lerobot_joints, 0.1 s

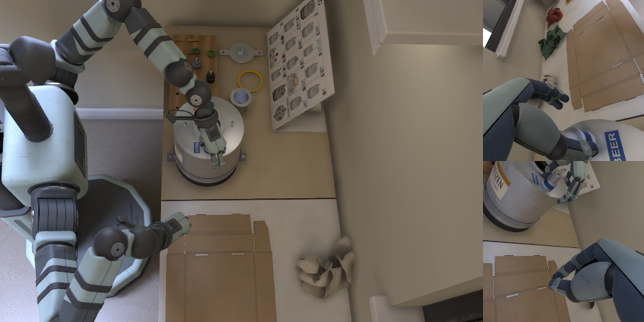R joints 159 78 67 133 78 -26 -60, 361 -264 1047, 0 0 -100, 83 56 0, 0, tips 13 37 104, 14 46 105, 5 37 57, -8 35 50. L joints 136 15 56 98 24 -26 -55, 478 -45 1011, -1 1 -100, -39 92 1, 61, tips 17 -2 104, 20 -76 106, 6 -75 105, -8 -34 56. Torso joints 653. Base. Camera 372 -599 2264, 14 38 -91, 99 -14 9
{"right_j1.pos": 159.0, "right_j2.pos": 78.1, "right_j3.pos": 67.5, "right_j4.pos": 132.9, "right_j5.pos": 78.0, "right_j6.pos": -25.9, "right_j7.pos": -60.0, "right_grip.pos": 0, "right_thumb_x.pos": 12.7, "right_thumb_y.pos": 36.8, "right_thumb_z.pos": 103.9, "right_index_x.pos": 13.6, "right_index_y.pos": 46.3, "right_index_z.pos": 104.7, "right_middle_x.pos": 5.4, "right_middle_y.pos": 37.2, "right_middle_z.pos": 57.0, "right_ring_x.pos": -8.3, "right_ring_y.pos": 35.2, "right_ring_z.pos": 50.1, "left_j1.pos": 136.1, "left_j2.pos": 15.2, "left_j3.pos": 56.1, "left_j4.pos": 98.1, "left_j5.pos": 24.3, "left_j6.pos": -26.0, "left_j7.pos": -55.3, "left_grip.pos": 76, "left_thumb_x.pos": 16.9, "left_thumb_y.pos": -1.9, "left_thumb_z.pos": 104.4, "left_index_x.pos": 20.0, "left_index_y.pos": -75.8, "left_index_z.pos": 105.8, "left_middle_x.pos": 5.5, "left_middle_y.pos": -75.4, "left_middle_z.pos": 105.3, "left_ring_x.pos": -8.2, "left_ring_y.pos": -33.8, "left_ring_z.pos": 55.6, "t1.pos": 653.5, "forward.pos": 0.0, "left.pos": 0.0, "turn_left.pos": 0.0}

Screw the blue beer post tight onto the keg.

{"right_j1.pos": 159.0, "right_j2.pos": 78.0, "right_j3.pos": 67.5, "right_j4.pos": 132.8, "right_j5.pos": 77.9, "right_j6.pos": -25.8, "right_j7.pos": -60.0, "right_grip.pos": 1, "right_thumb_x.pos": 12.6, "right_thumb_y.pos": 39.2, "right_thumb_z.pos": 103.0, "right_index_x.pos": 13.8, "right_index_y.pos": 43.7, "right_index_z.pos": 103.8, "right_middle_x.pos": 5.4, "right_middle_y.pos": 37.2, "right_middle_z.pos": 57.1, "right_ring_x.pos": -8.2, "right_ring_y.pos": 35.3, "right_ring_z.pos": 49.6, "left_j1.pos": 136.2, "left_j2.pos": 16.4, "left_j3.pos": 55.1, "left_j4.pos": 97.9, "left_j5.pos": 24.0, "left_j6.pos": -26.7, "left_j7.pos": -56.7, "left_grip.pos": 75, "left_thumb_x.pos": 11.6, "left_thumb_y.pos": -3.0, "left_thumb_z.pos": 104.3, "left_index_x.pos": 20.0, "left_index_y.pos": -76.0, "left_index_z.pos": 105.8, "left_middle_x.pos": 5.4, "left_middle_y.pos": -74.7, "left_middle_z.pos": 105.7, "left_ring_x.pos": -8.2, "left_ring_y.pos": -33.8, "left_ring_z.pos": 55.7, "t1.pos": 653.5, "forward.pos": 0.0, "left.pos": -0.2, "turn_left.pos": 0.0}
